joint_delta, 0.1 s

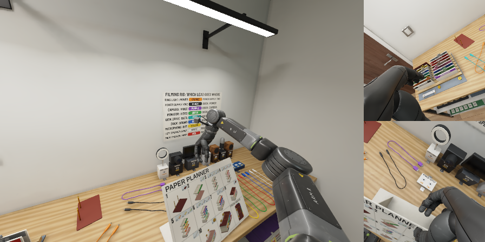R joints 104 68 -80 71 -81 101 -163, 443 -460 301, -45 29 -85, 88 -4 -48, 31, tips 15 24 124, 24 70 126, 6 70 125, -10 40 66, -21 39 59. L joints 32 119 19 117 121 -86 33, 272 340 477, 0 0 -100, -100 0 0, 96, tips 15 12 123, 21 -106 124, 4 -106 125, -13 -107 122, -28 -104 102. Torso joints 309. Base. Head -37 13. Camera 81 -56 631, 78 -58 -25, -60 -80 2

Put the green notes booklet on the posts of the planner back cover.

R503496501493498505497501t500499500i500501500m500500500r500500500l500500500 B500500500
